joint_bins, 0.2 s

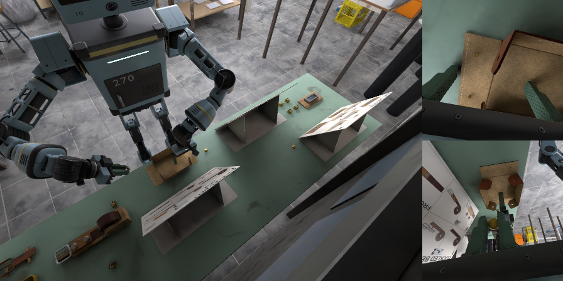R joints 70 56 -60 102 106 -71 -63, 452 -202 1015, -2 65 -76, -99 -13 -9, 17. L joints 86 22 -108 94 73 -67 -96, 407 75 813, 0 -2 -100, 9 -100 2, 107. Torso joints 501. Base. Camera 932 -102 1795, -46 30 -83, 50 86 3

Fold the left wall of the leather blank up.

128 128 128 128 128 128 128 0 128 127 128 127 128 127 128 219 128 128 128 128
